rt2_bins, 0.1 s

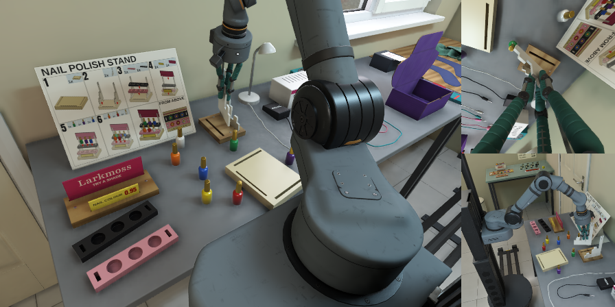R 626 -197 164, 17 -5 -98, 30 95 0, 11. Base. Camera -16 258 582, 61 -47 -64, -56 -82 8

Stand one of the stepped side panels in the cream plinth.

0 121 127 130 129 128 113 255 128 128 128
